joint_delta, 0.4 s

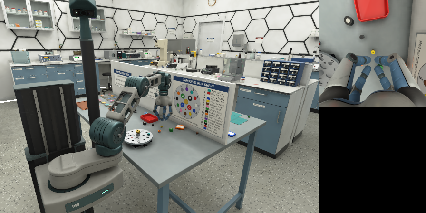R joints -81 -32 47 52 -2 82 78, -112 627 933, 0 0 -100, 80 60 -1, 21, tips 0 -20 157, 20 0 157, 0 20 157, -20 0 157. Torso joints 536. Base. Camera 760 -107 1407, -73 59 -33, 62 78 2

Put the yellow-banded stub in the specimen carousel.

R516462547497523456265501t500500500i500500500m500500500r500500500 B500500500
